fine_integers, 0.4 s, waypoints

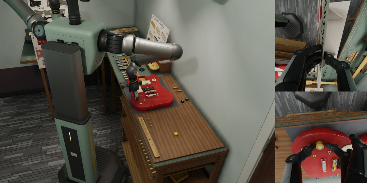R 250 -299 76, 13 -10 -99, 82 58 5, 28, tips 0 -27 145, 23 82 143, 0 20 147, -23 82 143. L 434 413 401, 5 5 -100, 72 69 8, 0, tips 0 9 144, 23 -6 146, 0 -6 146, -23 -6 146. Base. Camera -1059 -747 1122, 77 26 -59, 33 -94 2
24972,-29878,7552,13730,26373,-435,2843,0,-2653,14523,2303,8193,14300,0,1960,14706,-2303,8151,14328,43381,41347,40108,12110,28639,1068,0,0,904,14376,2303,-639,14570,0,-614,14562,-2303,-602,14562,0,0,0

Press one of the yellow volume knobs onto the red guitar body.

24949,-29925,8206,13730,26371,-431,3133,0,-2604,14526,2303,10148,13046,0,2354,14709,-2303,10158,12959,43383,41340,40199,12107,28632,1096,0,0,-1273,13093,2303,676,13947,0,790,13858,-2303,723,13937,-8,-6,0
